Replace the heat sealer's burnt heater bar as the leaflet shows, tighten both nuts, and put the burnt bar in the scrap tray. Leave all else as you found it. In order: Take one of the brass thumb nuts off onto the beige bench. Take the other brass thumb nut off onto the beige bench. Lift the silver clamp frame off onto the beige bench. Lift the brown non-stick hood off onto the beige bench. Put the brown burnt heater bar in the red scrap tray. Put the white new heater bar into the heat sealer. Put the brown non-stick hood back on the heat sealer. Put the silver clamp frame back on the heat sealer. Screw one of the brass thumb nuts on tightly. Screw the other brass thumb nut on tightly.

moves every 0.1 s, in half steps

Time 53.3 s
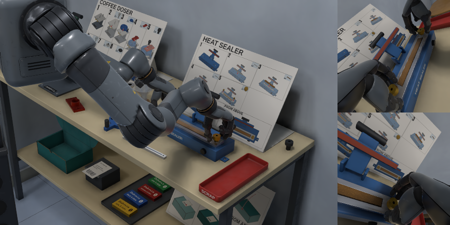C530 R543731617499600501591501541036t517520624i526573625m506573624r487540566e487667524 L499733656500600501401500489037t517480623i526426625m506427624r487460566e394666690

R502504498498602498500 L502500502498600500500
R499504496498592498500e475528583 L503498504498590500500
R500502498498576498500 L503496506498572500500
R500500498498564498500 L503498506498560500500
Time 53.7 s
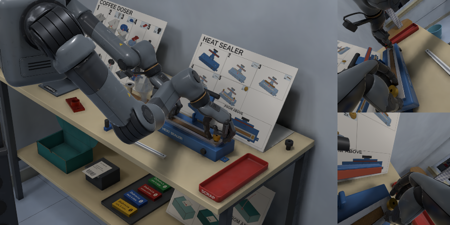C530 R543731617500600502597501474036t517520624i526573625m506573624r487540566e481674540 L499733657500600501416499554037t517480623i526426625m506427624r487460566e406645703

R498500498496558501500 L501498506500556500500
R498500498498560500500 L503498508502556502500
R498502500498562500500 L505498503500560502500e544494486
R498500500498564500500 L506496499500564502500e525534478
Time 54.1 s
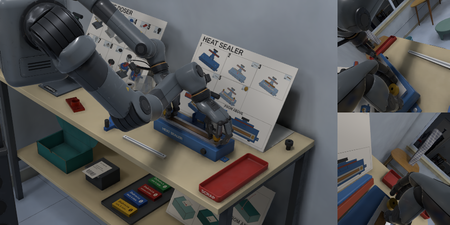C530 R543732616500600501579501439036t517520624i526573625m506573624r487540566e478673555 L499733658501600502442499581037t517480623i526426625m506427624r487460566e418636703

R498500500498568500500 L504496497500570502500
R498500500498582500500e506448594 L502498500500584502500
R498500502500590500500e519426598 L504498499500592502500
R500498500500560500500 L504498497498562502500
